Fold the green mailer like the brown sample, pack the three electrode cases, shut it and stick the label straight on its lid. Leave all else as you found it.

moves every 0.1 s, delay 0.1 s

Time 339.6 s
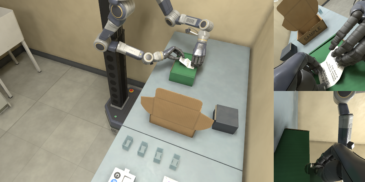C549 R574700498591532473539456581000t515541624i521551625m504549626r488545621l473549609e446673503 L593704490500600500535500594030t515476624i521430626m504431625r487430621l473428609e565672576

Rt500498500i500502500m500502500r500503500l500503500
Rt500496500i500505500m500504500r500504500l500504500
Rt500496500i500506500m500505500r500505500l500505500
Rt500486500i500512498m500515500r500519502l499515500 Li500501499
Rt500482500i500516500m500515500r500515500
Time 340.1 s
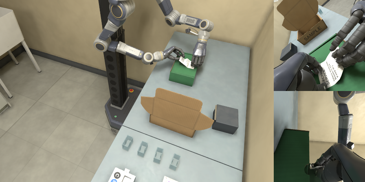C549 R574700498591532473539456581001t515538624i521554626m504554626r488551621l473554609e445673503 L593704490500600500535500594030t515476624i521430626m504431625r487430621l473428609e565672576

Rt499480500i500512500l500509500 Lm500499501
Rt500484501r500506499l500507500
Rt500500501 Li500498501
Rt500506501l500503500 Lt500495499i500501500m500501500
Rt500508500i500498500m500499500 Lt500490498i500503500
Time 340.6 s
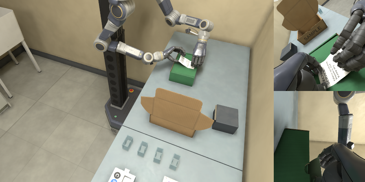C549 R574700498591532473539456581032t515520624i521567625m504568626r488567621l472570609e445673503 L593704490500600500535500594030t516476624i521430625m504431625r487430621l473428609e565672576

Rt500510498i500496499m500498499 Li500504499m500502500
R499500501i500497499
R494499503t500503499 Lt500500501
R489498505t500499500i500501500 Lt499509502i500497501m500498501
R487497506t500497501i500502501m500501501 Lt499511502m500497502
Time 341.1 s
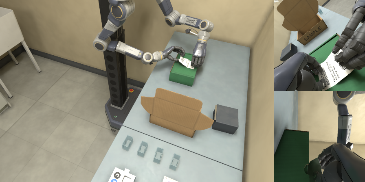C549 R572700499591532473539456581019t515531623i521564624m504566625r488568621l472570609e445673504 L593704489500600499535501594018t516466623i521433624m504433624r487430621l473428609e565672576

R487496505 Lt499513502i500496502m500497502
R487496504m500501500 Lt499512502m500497502
R486495501t500498501i500502500 Lt499510501i500496501
R480488490e486488506 Lt499508501
R475481478t500495500i500505500m500504500r500504500l500504500e483485503 Lm500497501
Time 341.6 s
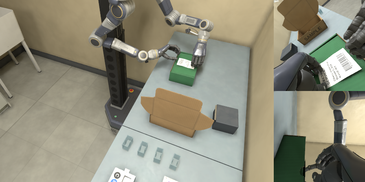C549 R563696499591532473539456581025t515527624i521567625m504567625r488568621l472570609e437666507 L593704490500600499535501594030t515477624i521431626m504431625r487430621l473428609e565672576

R477477471t500490500i500510500m500511500r500510500l500510500e485488497 Li500496500
R483475468e490493494
R487474467e494497493 Lm499497501
R489473467e496499493 Lt500504501
R491472467t500499500e500503492
